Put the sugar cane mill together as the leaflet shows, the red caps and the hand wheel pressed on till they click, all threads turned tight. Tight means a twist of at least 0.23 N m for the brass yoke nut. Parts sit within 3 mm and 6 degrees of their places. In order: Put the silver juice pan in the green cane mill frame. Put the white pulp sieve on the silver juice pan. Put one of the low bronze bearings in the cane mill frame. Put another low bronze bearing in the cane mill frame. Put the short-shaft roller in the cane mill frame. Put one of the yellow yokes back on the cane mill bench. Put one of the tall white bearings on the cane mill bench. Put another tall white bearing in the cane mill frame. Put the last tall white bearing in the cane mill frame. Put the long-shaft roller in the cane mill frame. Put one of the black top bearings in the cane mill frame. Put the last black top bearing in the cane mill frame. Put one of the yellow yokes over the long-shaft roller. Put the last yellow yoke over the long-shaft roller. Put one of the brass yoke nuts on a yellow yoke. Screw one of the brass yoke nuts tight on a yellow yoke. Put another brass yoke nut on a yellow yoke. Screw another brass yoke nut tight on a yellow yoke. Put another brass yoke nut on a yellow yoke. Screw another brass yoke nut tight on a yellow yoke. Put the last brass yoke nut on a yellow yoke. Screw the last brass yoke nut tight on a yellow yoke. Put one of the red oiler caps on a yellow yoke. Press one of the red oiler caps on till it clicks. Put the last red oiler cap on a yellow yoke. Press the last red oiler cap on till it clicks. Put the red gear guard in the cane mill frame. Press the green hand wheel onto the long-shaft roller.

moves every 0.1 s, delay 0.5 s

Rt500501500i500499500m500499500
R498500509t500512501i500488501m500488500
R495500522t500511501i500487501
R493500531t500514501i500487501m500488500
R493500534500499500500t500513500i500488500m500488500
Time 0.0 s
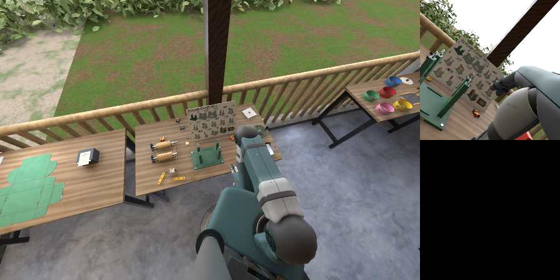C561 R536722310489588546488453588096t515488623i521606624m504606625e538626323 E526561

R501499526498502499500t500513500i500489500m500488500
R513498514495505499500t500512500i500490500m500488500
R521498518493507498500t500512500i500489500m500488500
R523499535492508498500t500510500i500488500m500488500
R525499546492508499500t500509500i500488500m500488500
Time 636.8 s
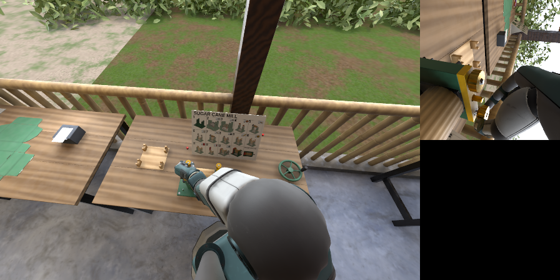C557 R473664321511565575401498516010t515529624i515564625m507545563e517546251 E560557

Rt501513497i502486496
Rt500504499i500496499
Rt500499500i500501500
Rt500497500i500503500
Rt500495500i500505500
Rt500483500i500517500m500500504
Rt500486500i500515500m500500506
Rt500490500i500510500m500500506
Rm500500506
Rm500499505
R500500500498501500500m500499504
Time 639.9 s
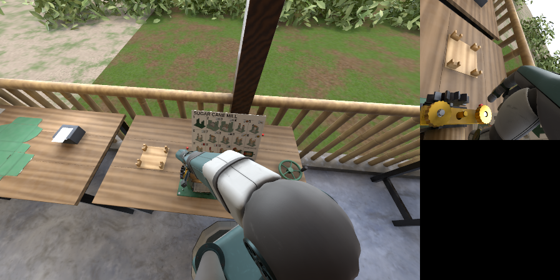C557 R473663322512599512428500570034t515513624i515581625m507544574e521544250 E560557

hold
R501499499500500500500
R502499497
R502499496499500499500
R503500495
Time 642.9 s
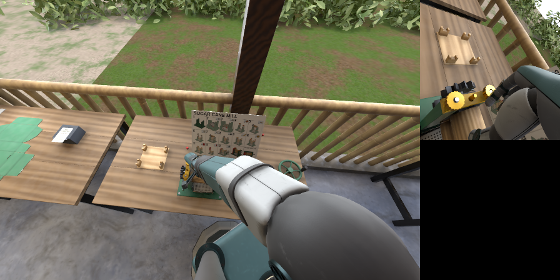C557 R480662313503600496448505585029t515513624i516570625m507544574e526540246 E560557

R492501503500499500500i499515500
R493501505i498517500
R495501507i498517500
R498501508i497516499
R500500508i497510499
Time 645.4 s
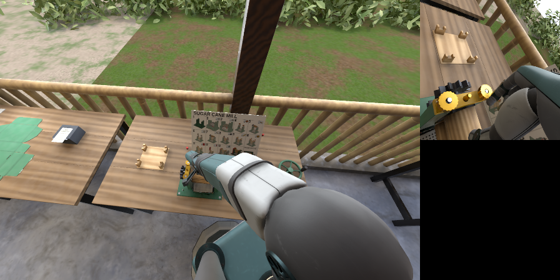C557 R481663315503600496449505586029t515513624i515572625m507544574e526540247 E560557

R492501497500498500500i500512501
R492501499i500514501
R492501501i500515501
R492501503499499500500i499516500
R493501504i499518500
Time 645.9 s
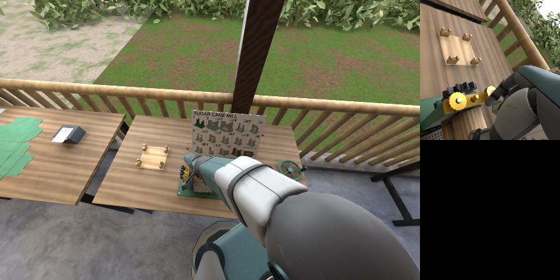C557 R479663313503600496448505585029t515513624i516571625m507544574e525540246 E560557

R495501506500499500500i498519499
R497501508i498518499
R499501508
R500500507500501500500i497504499
R502500505i499494501
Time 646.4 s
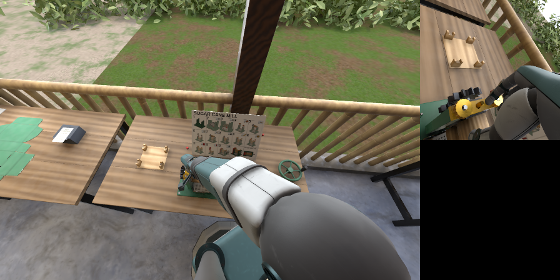C557 R476663312503600495446505584030t515513624i517574625m507544574e524540246 E560557

R503500505500501500500i500490501
R504500505500502500500i500490501
R505500504i500490500
R506500503500501500500i500490500
R507500501500501500500i500489500
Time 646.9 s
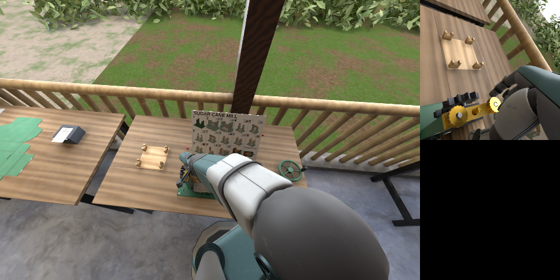C557 R475663314503600496445505584040t515513624i515593624m507544574e523541247 E560557

R508500500500502500500i500489500
R509500499i500488500
R508500498i500487499
R507500496i501486499
R506500494i501486499
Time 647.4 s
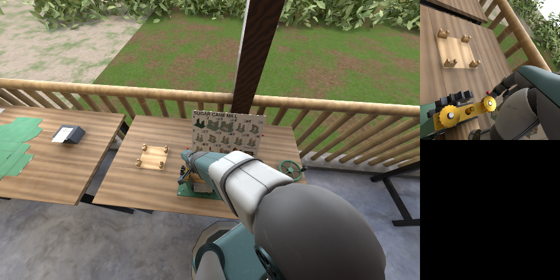C557 R476663317503600496447505585037t515513624i515586625m507544574e524542248 E560557

R505500493i502487499
R502500492
R499499492i503493500
R497499493i502497501
R497500493i502501501
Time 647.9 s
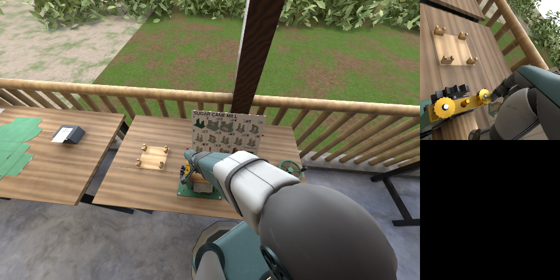C557 R480663317503600496449505586035t515513624i513583625m507544574e525541247 E560557

R496501493500498500500i501505501
R494501495i501507501
R493501496500498500500i501509501
R492501497i501511501
R492501498500498500500i500513501
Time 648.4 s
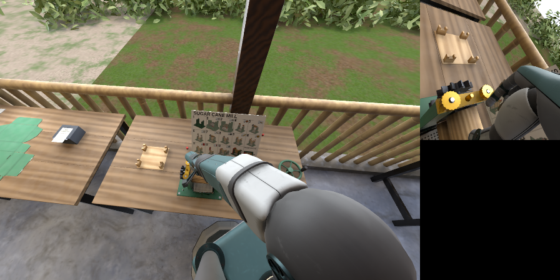C557 R481663315503600496449505586029t515513624i515570625m507544574e525540246 E560557

R492501500i500515500
R492501502i499516500
R492501503499499500500i499517500
R493501505i498519500
R496501507i497519499
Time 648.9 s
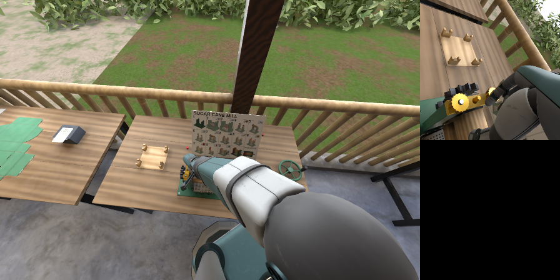C557 R479663312503600496447505585029t515513624i517571625m507544574e525540246 E560557

R499500508i497515499
R500500507i497507499
R501500506500501500500i498499500
R503500505i500491501
R504500505500501500500i501489501
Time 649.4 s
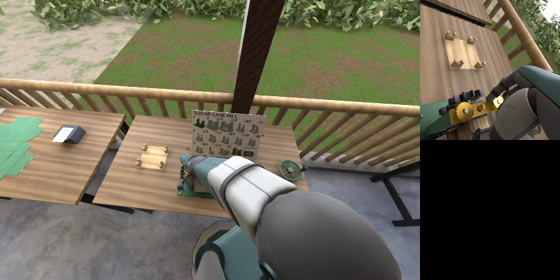C557 R475663313503600495445506583035t515513624i517583626m507544574e524541246 E560557

R504500505500501500500i501490501
R505500504500501500500i500490500
R507500502500502500500i500490500
R508500500i500490500
R508500499500501500500i500489499
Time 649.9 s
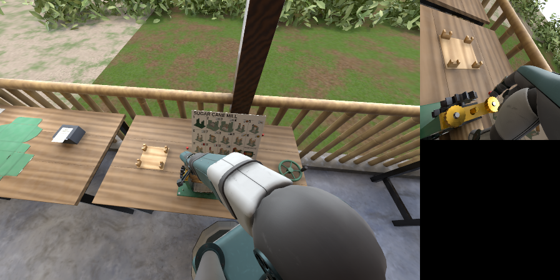C557 R476663316503600495446506584039t515513624i515590625m507544574e523542247 E560557

R508500498500501500500i500488499
R507500497i501487499
R506500495i501487499
R505500493i502488500
R503500492500500500500i502489500
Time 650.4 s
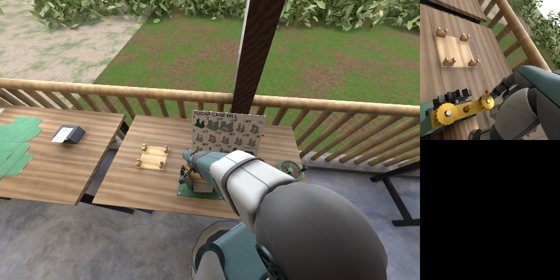C557 R478663317503600496448505585036t515513624i515586625m507544574e524542248 E560557

R500500492i503491500
R498499492500499500500i502495500
R497499492i502499500
R496500493500498500500i501503500
R494501495i501505501
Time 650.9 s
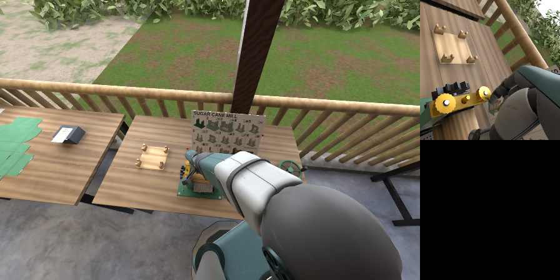C557 R481663316503600496449505586032t515513624i514578625m507544574e525541247 E560557

R493501496500498500500i500508501
R493501497i500510501
R493501497499498500500i500512501
R492501499i500514501
R492501501i500516501
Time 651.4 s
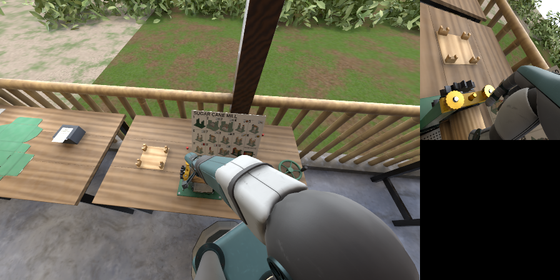C557 R480663313503600496448505585029t515513624i516570624m507544574e525540246 E560557

R492501503500499500500i500517500
R492501504i499519500
R494501506500499500500i498520500
R497501508i498519500
R499501508
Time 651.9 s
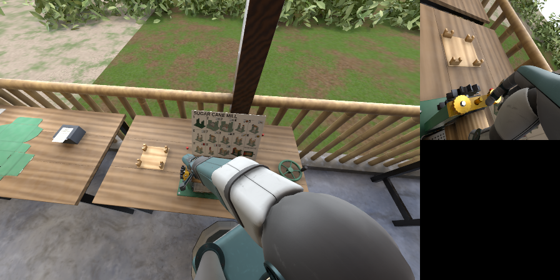C557 R478663312503600495446505584029t515513624i516572625m507544574e524540246 E560557

R501500506500501500500i497503499
R502500505i499491500
R503500505500501500500i499489500
R504500505500502500500i500490500
R505500504i500490500
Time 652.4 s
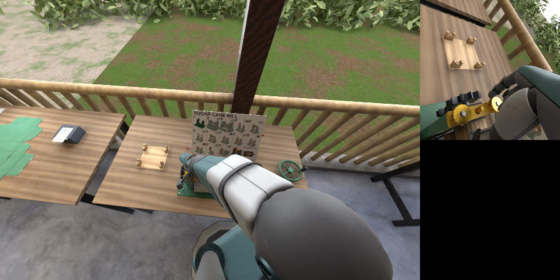C557 R475663314503600496445506583039t515513624i516592625m507544574e523541246 E560557

R506500502500501500500i500490500
R507500501500501500500i500490500
R508500500500502500500i500489500
R509500499i500488500
R508500497i501488500
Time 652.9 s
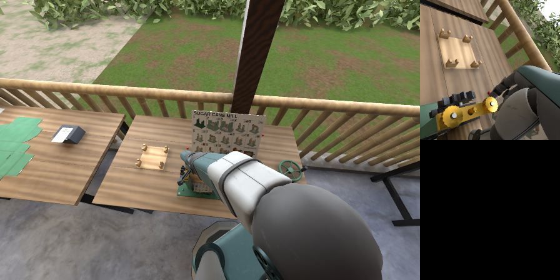C557 R476663316503600495447506584037t515513624i515587625m507544574e523542248 E560557

R507500495i501487500
R506500494500501500500i502488500
R504500493i502488500
R501499492i503491499
R498499492500499500500
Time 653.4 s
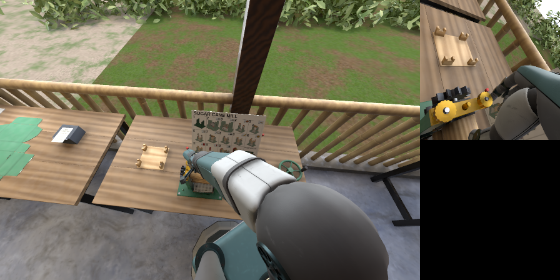C557 R479663318503600496449505586036t515513624i514584625m507544574e524542248 E560557

R497499493500498500500i502498500
R497500493i502502500
R495500494500498500500i501505501
R493500495i501507501
R493500496500498500500i500509501
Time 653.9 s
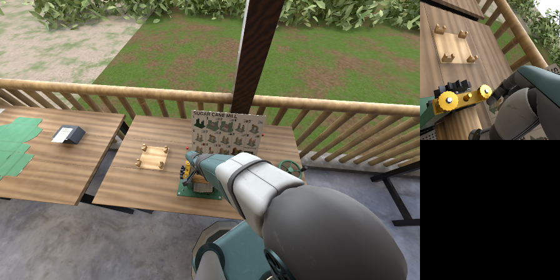C557 R481663316503600496450505586031t515513624i515575625m507544574e525541247 E560557

R493501497i500511501
R492501498500498500500i500513501
R492501500i500515501
R492501502i499516500
R492501503500499500500i499518500
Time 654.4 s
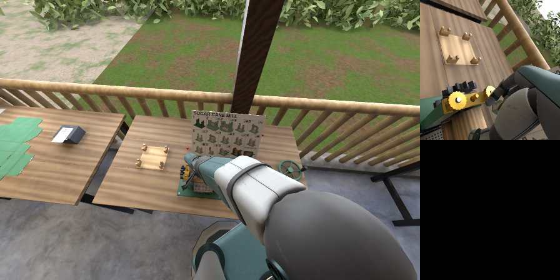C557 R480663313503600496448505585029t515513624i516571625m507544574e525540246 E560557

R493501505i498519500
R495501508i498520500
R498500509i497517499
R500500509
R502500507500501500500i497502499
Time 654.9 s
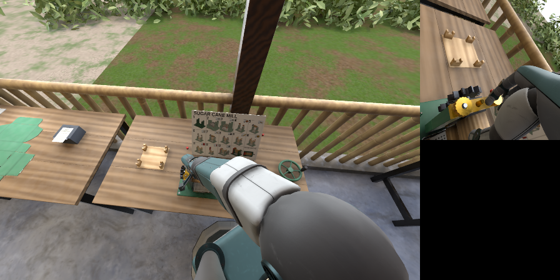C557 R477663312503600496446505584030t515513624i517572625m507544574e524540246 E560557

R503500505i499491501
R504500504500501500500i500489501
R504500505500502500500i501490501
R505500503i501491500
R507500501i501491500
